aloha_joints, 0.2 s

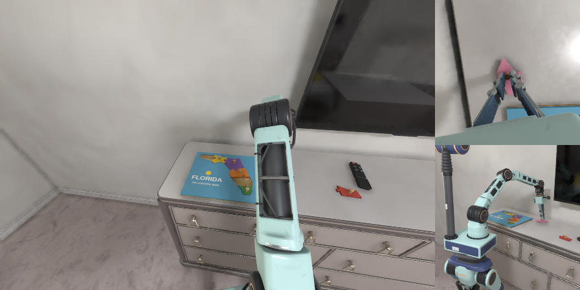R joints 8 47 -27 67 9 66 65, 588 -297 52, -3 -20 -98, -99 10 1, 15. Torso joints 347. Base. Camera 7 121 563, 81 -13 -57, -15 -99 0
[0.146, 0.815, -0.471, 1.162, 0.154, 1.159, 1.142, 0.11, 0.347, 0.000, 0.000, 0.000]

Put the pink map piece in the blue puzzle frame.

[0.127, 0.753, -0.463, 1.189, 0.131, 1.176, 1.085, 0.00, 0.347, 0.000, 0.000, 0.000]
